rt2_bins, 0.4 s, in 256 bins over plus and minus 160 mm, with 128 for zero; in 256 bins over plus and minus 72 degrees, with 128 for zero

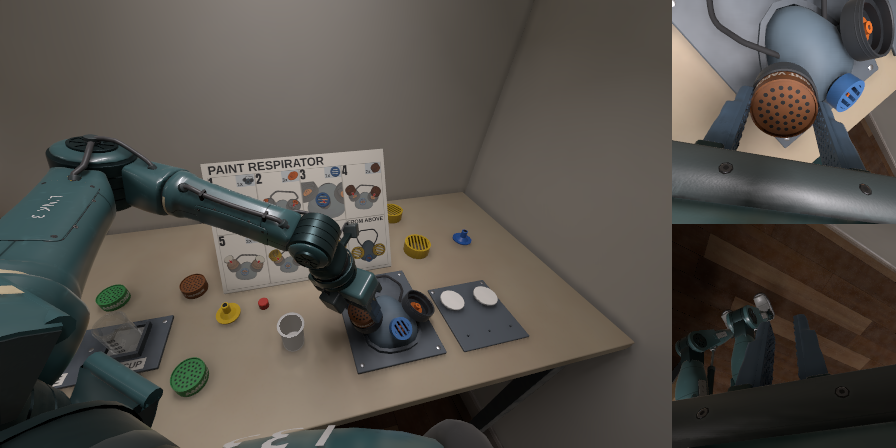R 288 -401 1004, -1 -2 -100, -24 -97 2, 19. L 388 100 922, 23 -31 -92, -24 -94 26, 55. Base. Head 23 38. Camera 105 35 1353, 72 31 -62, 39 -92 0

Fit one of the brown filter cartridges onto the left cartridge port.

0 128 128 128 128 128 128 211 125 133 142 128 128 128 150 128 128 128 128 128
